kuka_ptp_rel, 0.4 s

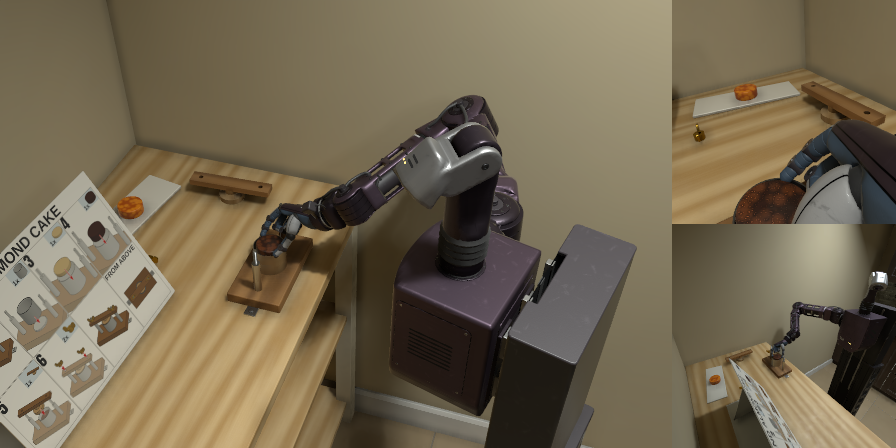R joints 87 64 -116 125 10 -47 148, 506 -160 947, 36 61 -71, 86 -51 0, 36, tips 13 4 105, 12 69 105, 5 38 53, -9 35 47, -18 35 42. Torso joints 679. Base. Camera -231 751 2042, 40 -63 -67, -84 -54 -1

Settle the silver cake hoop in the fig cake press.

PTP_REL {A1 0.05, A2 0.01, A3 -0.05, A4 0.02, A5 -0.01, A6 -0.01, A7 0.03}
GRIP(45.1)
SET_thumb({thumb_x -0.1, thumb_y -1.7, thumb_z 0.0})
SET_index({index_x 0.1, index_y 9.2, index_z -0.4})
SET_middle({middle_x 0.0, middle_y -1.4, middle_z 7.7})
SET_ring({ring_x 0.4, ring_y -1.6, ring_z 6.7})
SET_little({little_x 0.1, little_y -1.5, little_z 5.3})
